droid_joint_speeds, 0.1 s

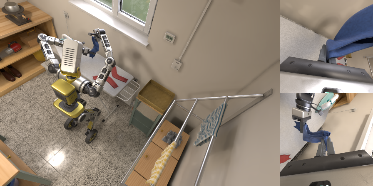R joints 123 2 -85 53 -60 68 -95, 517 132 1221, 31 64 -70, 31 63 71, 7. L joints -39 125 28 119 103 0 -130, 505 154 998, 63 -64 -44, -28 -71 65, 5. Torso joints 329. Base. Camera -514 -780 2195, 58 16 -80, 48 -86 18

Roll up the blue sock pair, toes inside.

[-0.01, 0.04, -0.01, 0.10, -0.02, -0.05, 0.05, 0.93, -0.03, 0.00, 0.07, -0.02, 0.46, -0.09, 0.60, 0.94, -0.001, 0.000, 0.000, 0.00]
